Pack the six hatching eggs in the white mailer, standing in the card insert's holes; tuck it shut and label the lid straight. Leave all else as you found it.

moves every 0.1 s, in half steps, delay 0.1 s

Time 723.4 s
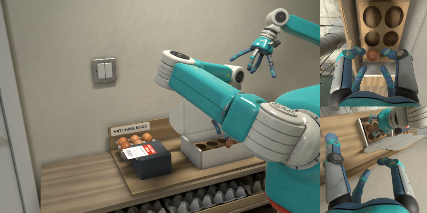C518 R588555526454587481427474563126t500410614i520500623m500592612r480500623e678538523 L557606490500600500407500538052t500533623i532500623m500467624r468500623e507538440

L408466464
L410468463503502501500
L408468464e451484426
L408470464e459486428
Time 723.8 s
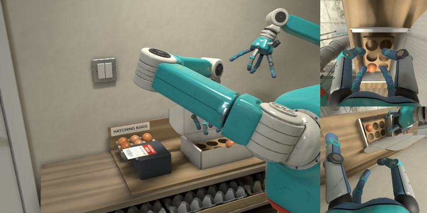C518 R588555526454587481427474563126t500410614i520500623m500592612r480500623e678538523 L539600483500600501407500538052t500533623i532500623m500467624r468500623e494534425

L407472467
L402478471501500502500
L401482478
L403490495501500502500
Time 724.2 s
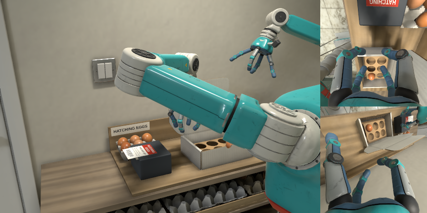C518 R588555526454587481427474563126t500410614i520500623m500592612r480500623e678538523 L516593475499600502408499539052t500533623i532500623m500467624r468500623e486533409

L404500517503500501500
L416512542
L433522563
L451526579
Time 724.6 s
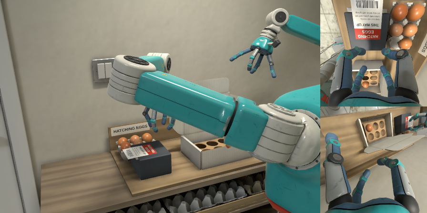C518 R588555526454587481427474563126t500410614i520500623m500592612r480500623e678538523 L494594478499600503408498539052t500533623i532500623m500467624r468500623e483536406

L464530588
L475532587
L482530579504500503500
L490530558
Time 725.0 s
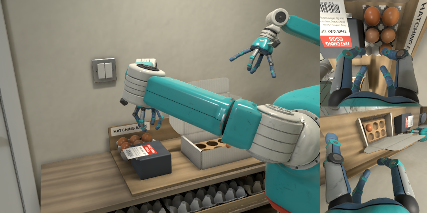C518 R588555526454587481427474563126t500410614i520500623m500592612r480500623e678538523 L485601497499600503408498539052t500533623i532500623m500467624r468500623e490544423

L497528530
L499520512
hold
L502500499
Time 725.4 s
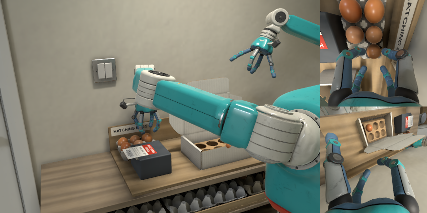C518 R588555526454587481427474563126t500410614i520500623m500592612r480500623e678538523 L483607505498600504408497539052t500533623i532500623m500467624r468500623e496549432

L501498497500500500500
hold
hold
L502496499
L502502499
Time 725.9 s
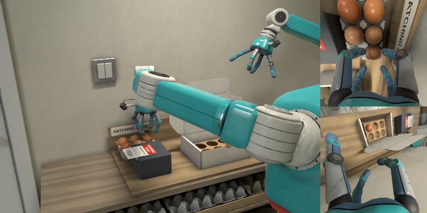C518 R588555526454587481427474563126t500410614i520500623m500592612r480500623e678538523 L483608505498600504408497539052t500533623i532500623m500467624r468500623e496550432

L500512500
L500520500
L498522501
L498520501
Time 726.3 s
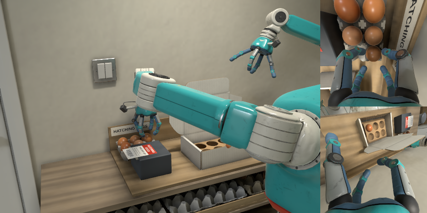C518 R588555526454587481427474563126t500410614i520500623m500592612r480500623e678538523 L483611506498600504408497539052t500533623i532500623m500467624r468500623e496551432

L499516498
L501510497498500501500
hold
L502498499
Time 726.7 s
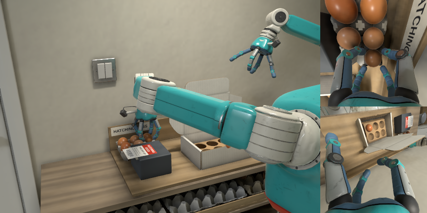C518 R588555526454587481427474563126t500410614i520500623m500592612r480500623e678538523 L483615506498600504408497539052t500533623i532500623m500467624r468500623e496553433

hold
hold
L502500499i501500500
L502502499
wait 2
Lt500496500i496500500m500505500r504500500
Lt500489500i489500500m500511500r511500500
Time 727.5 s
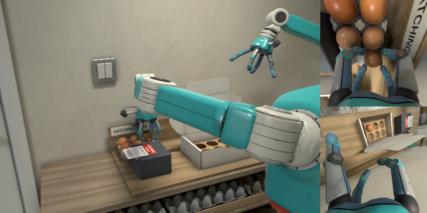C518 R588555526454587481427474563126t500410614i520500623m500592612r480500623e678538523 L483615506498600503408497539052t500533623i533500623m500467624r468500623e496554434

Lt500496499i495500499m500506498r506500498
Lt500492498i487500497m500512496r512500496
Lt500489496i482500494m500518493r517500493
Lt500488496i483500494
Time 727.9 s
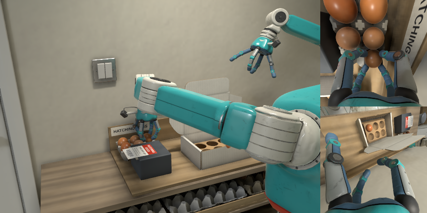C518 R588555526454587481427474563126t500410614i520500623m500592612r480500623e678538523 L483616506498600503408497539037t500526622i526500622m500475622r476500622e496554434

hold
hold
L499496498
L502488499
L502474499
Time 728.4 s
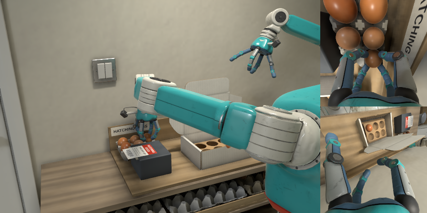C518 R588555526454587481427474563126t500410614i520500623m500592612r480500623e678538523 L483616506498600503408497539033t500524622i524500622m500477622r478500622e496554433

L501452497
L503436492
L509428467503500501500
L516424439e458440431
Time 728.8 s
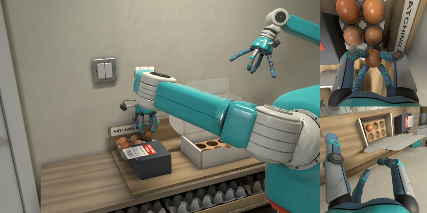C518 R588555526454587481427474563126t500410614i520500623m500592612r480500623e678538523 L483607505498600503408497539033t500524622i524500622m500477622r478500622e496549432

L525426422503500501500
L537432420
L553438426503500501500
L567448437
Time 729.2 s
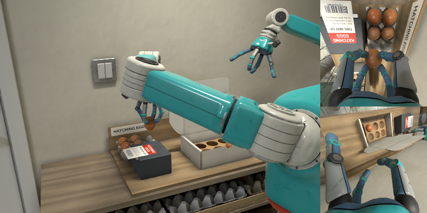C518 R588555526454587481427474563126t500410614i520500623m500592612r480500623e678538523 L489592491497600506408495539033t500524622i524500622m500477622r478500622e487537416

L587462454502500499500
L601476474502500499500
L605494497
L606508514501500502500
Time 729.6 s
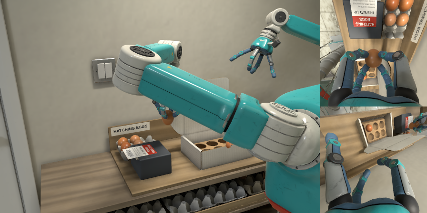C518 R588555526454587481427474563126t500410614i520500623m500592612r480500623e678538523 L507584481496600508408494538033t500524622i524500622m500477622r478500622e486530408

L603516526e536490558
L602522533502500499500
L598528538
L593532542502500499500
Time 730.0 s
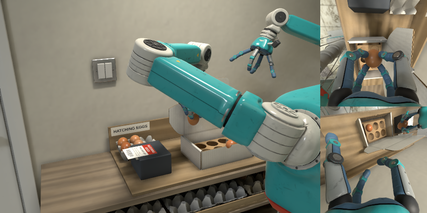C518 R588555526454587481427474563126t500410614i520500623m500592612r480500623e678538523 L529587486496600509408493538033t500524622i524500622m500477622r478500622e494529421

L589532547
L588534549
L577538545503500501500
L562540537
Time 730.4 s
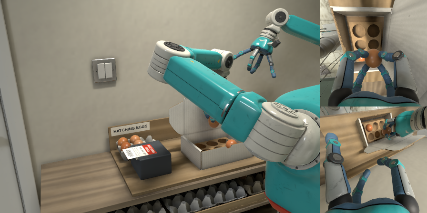C518 R588555526454587481427474563126t500410614i520500623m500592612r480500623e678538523 L549595497496600509408493538033t500524622i524500622m500477622r478500622e507532437

L540538523
L515530508
L504516500
L499504498
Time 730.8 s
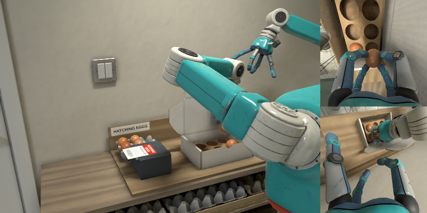C518 R588555526454587481427474563126t500410614i520500623m500592612r480500623e678538523 L558604503495599510408492538033t500524622i524500622m500477622r478500622e514537444

hold
hold
hold
hold
L501510497
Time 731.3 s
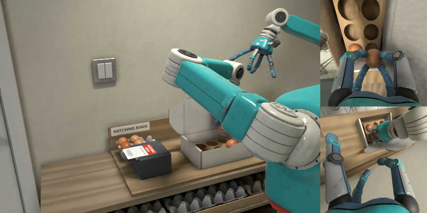C518 R588555526454587481427474563126t500410614i520500623m500592612r480500623e678538523 L558605503496599510408492538033t500524622i524500622m500477622r478500622e514538444

L501526497
L501532497
L501532497502500499500
L501530497
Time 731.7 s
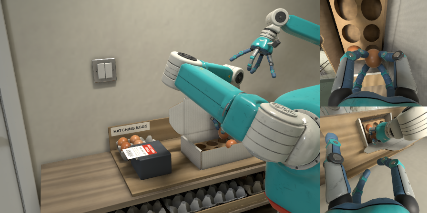C518 R588555526454587481427474563126t500410614i520500623m500592612r480500623e678538523 L558610503496599510408492538033t500524622i524500622m500477622r478500622e514540445

L501524497
L500522500
L502518499
L501508497
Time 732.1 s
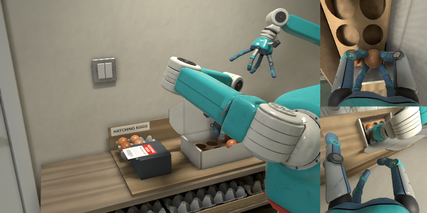C518 R588555526454587481427474563126t500410614i520500623m500592612r480500623e678538523 L558616503496599511408492538033t500524622i524500622m500477622r478500622e514544446

L499500498m500516493
hold
hold
L502496499
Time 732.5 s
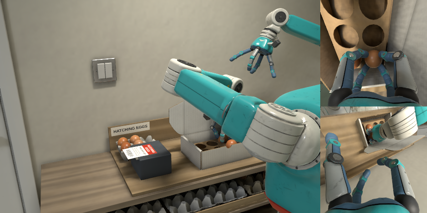C518 R588555526454587481427474563126t500410614i520500623m500592612r480500623e678538523 L558618503496599511408492538033t500524622i524500622m500477622r478500622e514545446

hold
Lt500495498i492500497m500508497r507500498
Lt500499500i499500500m500501500r501500500
Lt500502500i501500500m500499500r499500500
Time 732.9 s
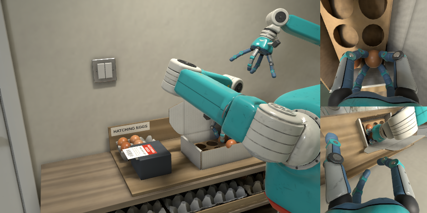C518 R588555526454587481427474563126t500410614i520500623m500592612r480500623e678538523 L558618503496599511408492538034t500524622i524500622m500477623r477500622e514545446

Lt500503500i503500500m500497500r497500500
Lt500504500i504500500m500496500r496500500
Lt500506500i506500500m500493500r494500500
Lr494500500
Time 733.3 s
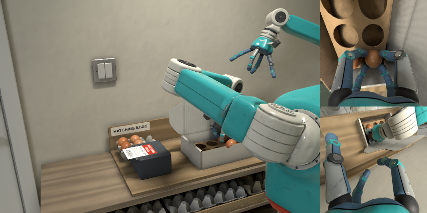C518 R588555526454587481427474563126t500410614i520500623m500592612r480500623e678538523 L558618503496599511408492538041t500528623i528500623m500473623r474500622e514545446

Lm500495500r495500500
Lt500502500i502500500
hold
L501488497
L502470495
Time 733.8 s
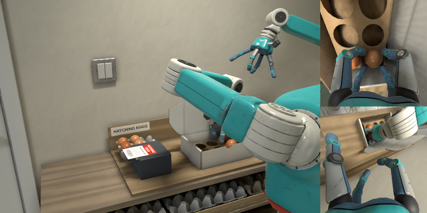C518 R588555526454587481427474563126t500410614i520500623m500592612r480500623e678538523 L558618503496599511408492538052t500532623i532500623m500468623r468500622e514545446

L494450487
L479438475
L458438462
L437448450e445464444
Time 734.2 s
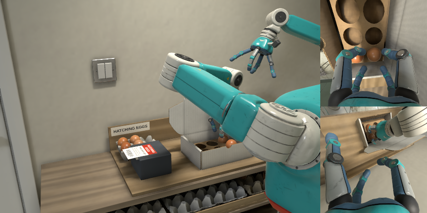C518 R588555526454587481427474563126t500410614i520500623m500592612r480500623e678538523 L556609500496599511408492538052t500533623i532500623m500467623r468500622e511539443

L422458444e437470433
L417464442498500501500e439476427
L415470443497500499500
L413476446497500499500
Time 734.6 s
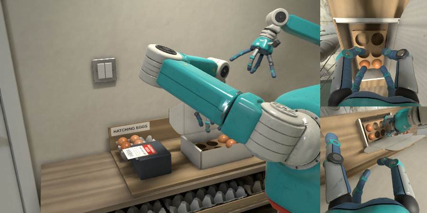C518 R588555526454587481427474563126t500410614i520500623m500592612r480500623e678538523 L540599489496599511408492538052t500533623i532500623m500467623r468500622e498533428

L408484451497500499500
L407488458497500499500
L402494467496500500500
L398500477496500500500
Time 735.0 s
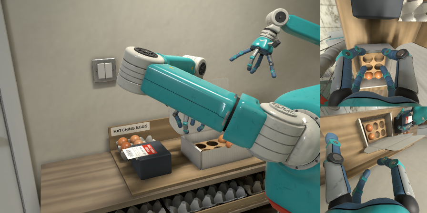C518 R588555526454587481427474563126t500410614i520500623m500592612r480500623e678538523 L522596479497600509408494538052t500533623i532500623m500467623r468500622e487532411

L397508493495500498500
L399514510495500498500
L403518528495500498500e500520518
L412522544495500498500e508522540
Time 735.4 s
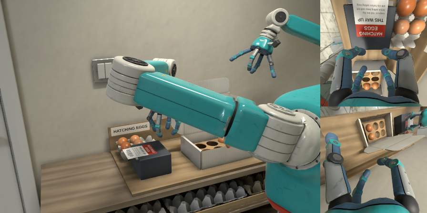C518 R588555526454587481427474563126t500410614i520500623m500592612r480500623e678538523 L497598476499600505408497538052t500533623i532500623m500467623r468500622e482537403

L424524554496500500500
L436524557496500500500
L455524546497500499500
L478526524
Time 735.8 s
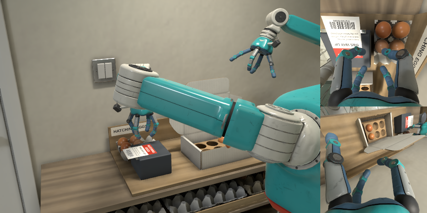C518 R588555526454587481427474563126t500410614i520500623m500592612r480500623e678538523 L479604487500600501408500538052t500533623i532500623m500467623r468500622e485543415

L493520508
L498508501
L500500500
hold
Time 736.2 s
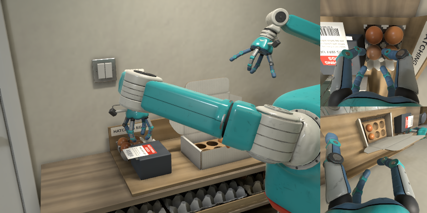C518 R588555526454587481427474563126t500410614i520500623m500592612r480500623e678538523 L476608490500600500408500539052t500533623i532500623m500467623r468500622e487546419

hold
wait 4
L501494497
hold
hold
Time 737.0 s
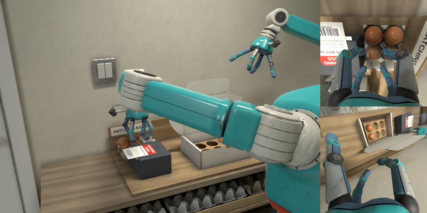C518 R588555526454587481427474563126t500410614i520500623m500592612r480500623e678538523 L476608490500600501408500538052t500533623i532500623m500467623r468500622e487546419

L502498499
L502500499
L502510499498502501500
L502520499
L503524501
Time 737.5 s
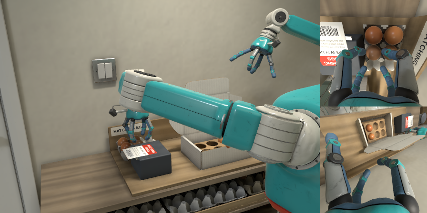C518 R588555526454587481427474563126t500410614i520500623m500592612r480500623e678538523 L476609490500600500408500539052t500533623i532500623m500467623r468500622e487547419

L502524499500502500500
L501522497
L501522497
L499524498i500500501r499500501
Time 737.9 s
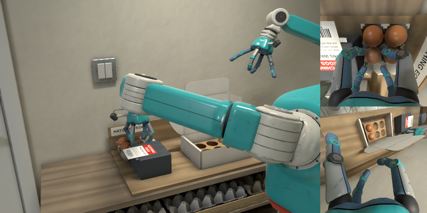C518 R589555525453587481427474563126t500410614i520500623m500592612r480500623e678538523 L477613491500600500408500540052t500533623i533500622m500468623r468500622e487549420

Li500500501
Lm500499501
hold
L499520494t500497501i497500501m500503501r505500500
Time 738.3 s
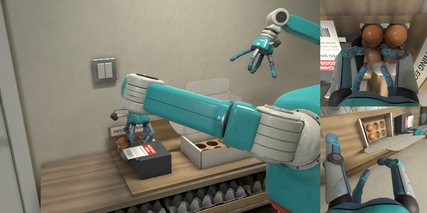C518 R589555526453587481427474563126t500410614i520500623m500592612r480500623e678538523 L477614491499600498408500540052t500533623i534500623m500468623r467500623e488549422

Lt500489501i490500501m500510500r511500500
Lt500497500i497500500m500504499r505500499
Lt500494498i491500497m500510497r511500497
Lt500493496i487500494m500513494r514500494
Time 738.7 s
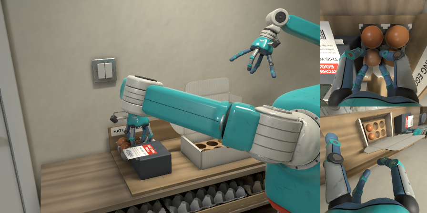C518 R588555526454587481427474563126t500410614i520500623m500592612r480500623e678538523 L476616491500600499408500540039t500526624i527500624m500474623r473500623e487550421

Lt500491496i486500494m500514494r514500494
Lt500493497r511500496
Lm500511496r510500496
hold
L501494497
L502486499
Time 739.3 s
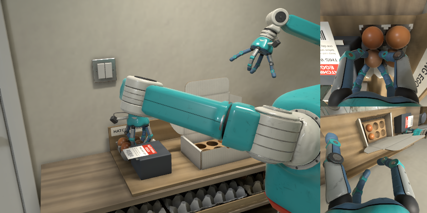C518 R588555526454587481427474563126t500410614i520500623m500592612r480500623e678538523 L476616491500600499409500540034t500524622i524500622m500477621r478500621e487550421

L503478501
L502474499
L502462499
L504448498
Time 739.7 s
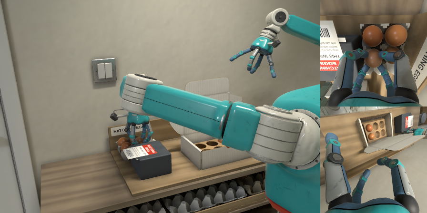C518 R588555526454587481427474563126t500410614i520500623m500592612r480500623e678538523 L477613491500600500408500540034t500524622i524500622m500478621r478500621e487548420

L518432487
L536422474
L555424463
L569432458
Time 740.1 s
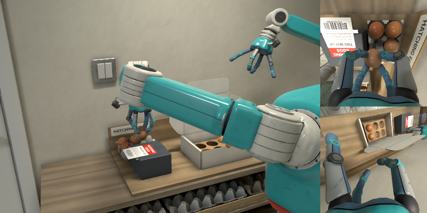C518 R588555526454587481427474563126t500410614i520500623m500592612r480500623e678538523 L481599489500600500408500540034t500524622i524500622m500478621r478500621e487541417

L580442460
L587452465498498501500e506460480
L596466474
L601482485
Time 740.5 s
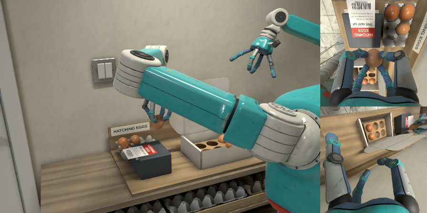C518 R588555526454587481427474563126t500410614i520500623m500592612r480500623e678538523 L498587481499600500408499540034t500524622i524500622m500478621r478500621e486532410

L603500498
L603512507
L601524512499498498500
L598530515
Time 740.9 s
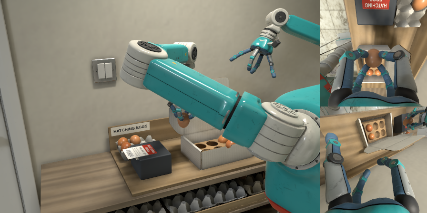C518 R588555526454587481427474563126t500410614i520500623m500592612r480500623e678538523 L520587480499600499408500539034t500524622i524500622m500478621r478500621e490529415

L597536518
L595540519502500499500
L581544517
L564546514e538514546
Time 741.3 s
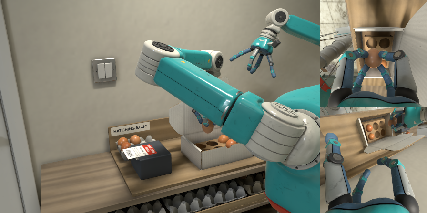C518 R588555526454587481427474563126t500410614i520500623m500592612r480500623e678538523 L542595484500600499408500538034t500524622i524500622m500478621r478500621e498531428

L537538509
L517528503
L504516498
L499504498
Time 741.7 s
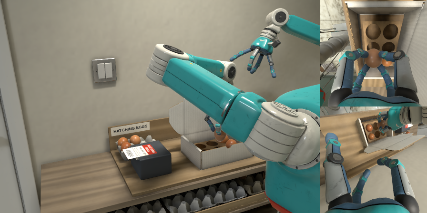C518 R588555526454587481427474563126t500410614i520500623m500592612r480500623e678538523 L551604487500600499408500538034t500524622i524500622m500478621r478500621e504534435

hold
hold
hold
L501512497
L501528497
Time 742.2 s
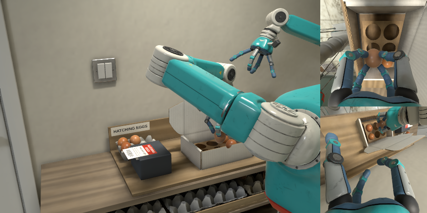C518 R588555526454587481427474563126t500410614i520500623m500592612r480500623e678538523 L551605487500600500408500538034t500524622i524500622m500478621r478500621e504535435

L501534497
L501532497
L501530497
L501524497
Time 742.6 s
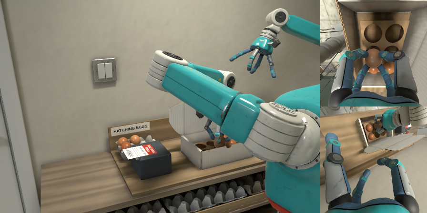C518 R588555526454587481427474563126t500410614i520500623m500592612r480500623e678538523 L551612487500600499408500539034t500524622i524500622m500478621r478500621e503538437

L500522500
L502518499
L501510497
Lt500494498
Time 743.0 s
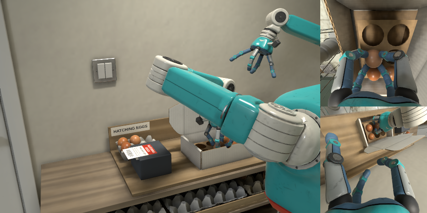C518 R588555526454587481427474563126t500410614i520500623m500592612r480500623e678538523 L551618487500600499408500538034t500524622i524500622m500478621r478500621e504541438

Lm501511496
Lm501511496
Lm501511496
Lm501511495
Lm501511495
L500498500m501511495
Lm501511496
